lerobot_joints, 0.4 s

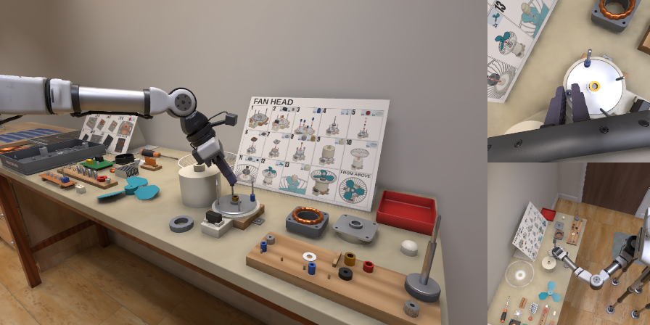R joints -63 89 97 95 82 55 20, 828 55 886, 33 -38 -87, -76 -65 -1, 11. Torso joints 656. Base. Camera 314 -320 1140, 79 52 -32, 54 -84 -3
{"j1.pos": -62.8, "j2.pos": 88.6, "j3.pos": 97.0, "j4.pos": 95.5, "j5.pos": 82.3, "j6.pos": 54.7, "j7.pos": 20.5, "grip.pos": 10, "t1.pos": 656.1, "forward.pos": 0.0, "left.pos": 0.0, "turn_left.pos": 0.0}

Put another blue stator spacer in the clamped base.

{"j1.pos": -62.7, "j2.pos": 88.3, "j3.pos": 97.4, "j4.pos": 95.4, "j5.pos": 82.7, "j6.pos": 54.3, "j7.pos": 20.5, "grip.pos": 0, "t1.pos": 656.1, "forward.pos": 0.1, "left.pos": -0.1, "turn_left.pos": 0.0}
